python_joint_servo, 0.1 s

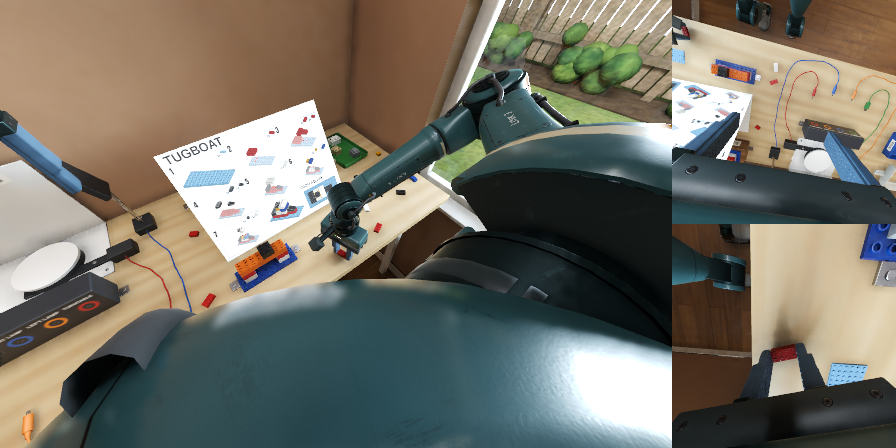R joints 81 58 -122 120 -117 60 -37, 322 -248 797, -1 0 -100, 95 30 -1, 31. L joints 119 37 -96 100 -65 98 -116, 426 143 1171, 0 0 -100, 0 100 0, 110. Torso joints 428. Base. Head -37 54. Camera 88 -45 1347, 47 -36 -80, -61 -79 0
right.servo_j([1.414, 1.013, -2.128, 2.102, -2.036, 1.045, -0.639])
right.gripper.move(0.031)
left.servo_j([2.083, 0.644, -1.668, 1.740, -1.131, 1.710, -2.033])
left.gripper.move(0.110)
torso.move(0.428)
base.move(0.000, 0.000, 0.000)
head.move(-0.653, 0.934)

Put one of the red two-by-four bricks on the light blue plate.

right.servo_j([1.433, 1.030, -2.117, 2.112, -2.002, 1.059, -0.648])
right.gripper.move(0.000)
left.servo_j([2.082, 0.644, -1.668, 1.741, -1.131, 1.710, -2.033])
